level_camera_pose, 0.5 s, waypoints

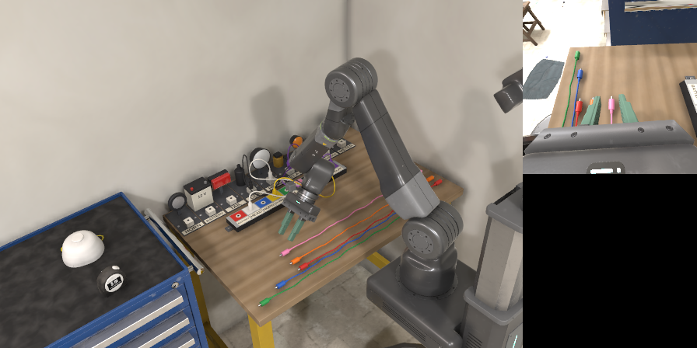R -27 1124 1200, -52 73 -45, -65 0 76, 32. Base. Camera 1205, -6 59 80, 100 9 0
R493781550448573455435500576032 B500500500

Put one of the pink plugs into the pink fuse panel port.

R492789549441568457441500581032
